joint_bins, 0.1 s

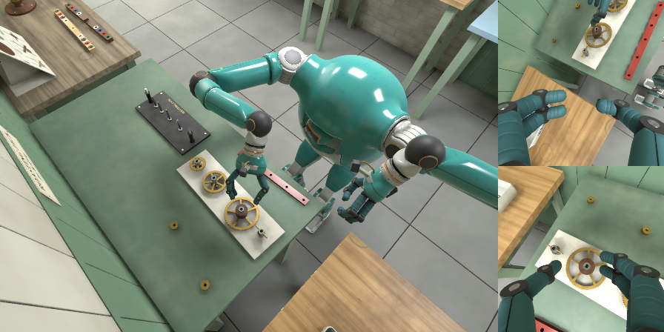R joints 111 50 -56 116 -111 87 -30, 526 9 148, 50 29 -82, 49 -87 -1, 56, tips 0 -37 145, 12 35 147, -12 35 147. L joints 30 113 42 129 -64 80 -96, 393 241 262, 49 -23 -84, -83 -44 -36, 38, tips 0 28 130, 12 -27 130, -12 -27 130. Torso joints 380. Base. Camera 762 291 956, -34 -38 -86, -74 68 0

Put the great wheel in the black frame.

128 128 128 128 128 128 128 114 128 128 128 128 128 128 128 128 128 128 129 128 128 128 127 128 77 128 128 128 128 128 128 128 128 128 128 127 135 123
